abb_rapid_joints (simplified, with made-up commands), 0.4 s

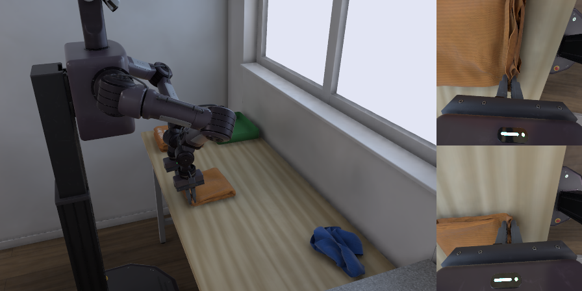R joints 73 23 -122 107 -55 -31 80, 318 -78 19, 9 0 -100, -100 0 -9, 7. L joints 65 27 -113 106 -60 -36 75, 317 74 19, 10 -1 -100, -100 1 -10, 7. Torso joints 818. Base. Camera -24 -1277 892, 32 83 -45, 93 -36 -1
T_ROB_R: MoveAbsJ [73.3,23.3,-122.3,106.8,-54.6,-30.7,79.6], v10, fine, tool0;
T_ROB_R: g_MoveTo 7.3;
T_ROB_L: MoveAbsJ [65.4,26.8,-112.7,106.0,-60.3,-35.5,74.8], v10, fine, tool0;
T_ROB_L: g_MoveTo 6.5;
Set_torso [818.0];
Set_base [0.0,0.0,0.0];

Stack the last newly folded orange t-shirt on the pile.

T_ROB_R: MoveAbsJ [74.7,23.9,-121.4,109.1,-56.9,-31.5,81.7], v40, fine, tool0;
T_ROB_R: g_MoveTo 4.7;
T_ROB_L: MoveAbsJ [66.4,27.0,-111.6,108.0,-63.0,-36.2,77.5], v40, fine, tool0;
T_ROB_L: g_MoveTo 4.0;
